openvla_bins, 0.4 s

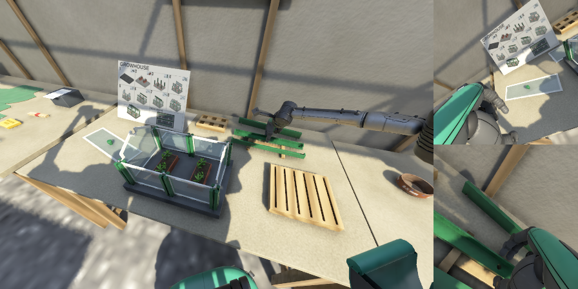R 251 -38 709, -3 73 69, 30 -65 70, 34, tips 15 22 124, 23 71 126, 6 72 125, -10 40 66, -21 40 59. L -546 -62 293, -3 72 70, -10 69 -72, 19, tips 15 -23 124, 15 -70 125, 7 -44 74, -10 -40 66, -21 -39 59. Base. Head -14 37. Camera 494, 3 -72 -69

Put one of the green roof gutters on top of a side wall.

128 135 134 128 128 128 91 128 128 128 128 128 128 128 128 128 128 128 128 128 128 128 128 128 128 128 128 128 50 128 128 128 128 128 128 128 128 128 128 128 128 128 128 128 128 128 128 128 128
